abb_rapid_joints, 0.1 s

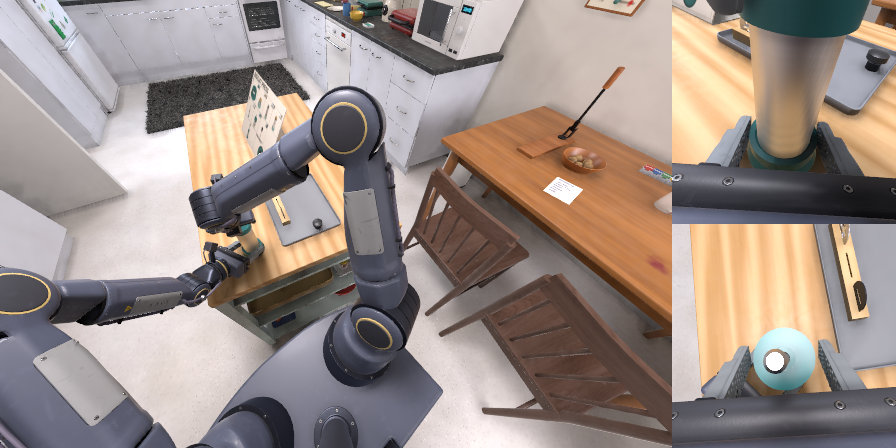R joints -15 34 18 105 111 -53 91, 513 -79 148, 48 -16 -87, -31 -95 0, 68. L joints -6 60 2 107 118 39 3, 511 -76 28, 39 -83 -41, -91 -42 0, 65. Torso joints 456. Base. Camera 30 -47 680, 45 -38 -81, -64 -77 0
T_ROB_R: MoveAbsJ [-14.9,33.7,18.0,105.0,111.4,-53.1,91.3], vmax, fine, tool0;
T_ROB_R: g_MoveTo 68.0;
T_ROB_L: MoveAbsJ [-6.0,59.7,2.5,106.6,117.6,39.0,3.3], vmax, fine, tool0;
T_ROB_L: g_MoveTo 64.8;
Set_torso [455.6];
Set_base [0.0,0.0,0.0];

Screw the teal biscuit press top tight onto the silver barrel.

T_ROB_R: MoveAbsJ [-4.4,29.4,23.5,109.7,112.6,-39.6,64.4], vmax, fine, tool0;
T_ROB_L: MoveAbsJ [-6.0,59.7,2.5,106.6,117.6,39.0,3.2], vmax, fine, tool0;
T_ROB_L: g_MoveTo 55.3;
Set_base [-0.1,0.0,0.0];
